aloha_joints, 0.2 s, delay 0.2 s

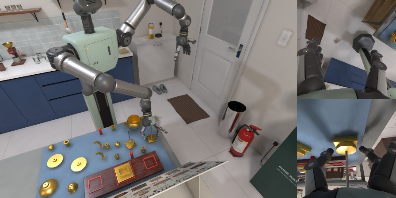R joints 82 -8 -124 71 -67 -25 113, 582 -11 42, 43 -25 -87, 49 87 0, 68, tips 0 -44 145, 23 103 129, 0 42 147, -23 103 129. L joints -12 137 6 104 -66 41 -149, 455 472 427, 0 0 -100, 0 -100 0, 126, tips 0 76 145, 23 -74 147, 0 -74 147, -23 -74 147. Torso joints 828. Base. Camera 1039 -488 906, -55 55 -63, 73 68 -3
[-0.209, 2.389, 0.098, 1.813, -1.147, 0.719, -2.605, 1.00, 0.000, 0.076, 0.145, 0.023, -0.074, 0.147, 0.000, -0.074, 0.147, -0.023, -0.074, 0.147, 1.431, -0.131, -2.172, 1.241, -1.175, -0.440, 1.978, 0.54, 0.000, -0.044, 0.145, 0.023, 0.103, 0.129, 0.000, 0.042, 0.147, -0.023, 0.103, 0.129, 0.828, 0.000, 0.000, 0.000]

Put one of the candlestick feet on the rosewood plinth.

[-0.209, 2.391, 0.099, 1.811, -1.148, 0.722, -2.606, 1.00, 0.000, 0.076, 0.145, 0.023, -0.074, 0.147, 0.000, -0.074, 0.147, -0.023, -0.074, 0.147, 1.435, -0.130, -2.176, 1.245, -1.170, -0.438, 1.979, 0.50, 0.000, -0.041, 0.145, 0.023, 0.102, 0.129, 0.000, 0.038, 0.147, -0.023, 0.102, 0.129, 0.827, 0.000, 0.000, 0.000]
